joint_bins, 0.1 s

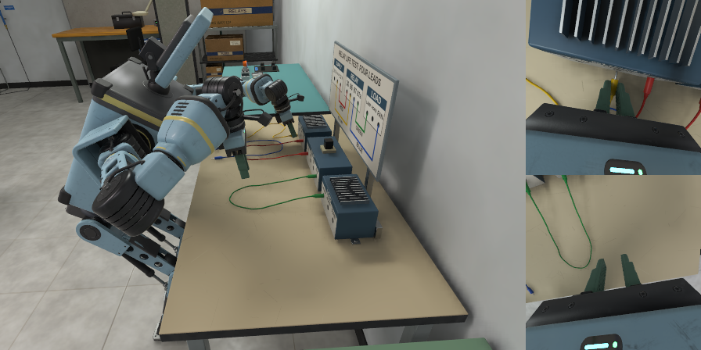R joints 143 71 -77 122 106 -108 54, 411 -342 1055, 18 0 -98, 0 -100 0, 28. L joints 115 40 -76 98 68 -88 55, 615 211 899, 36 0 -93, 0 -100 0, 11. Torso joints 336. Base. Camera 437 -1037 1467, 3 85 -53, 100 -5 -3

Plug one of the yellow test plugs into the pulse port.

128 128 128 128 128 128 128 65 130 127 126 124 129 129 127 0 128 128 128 128
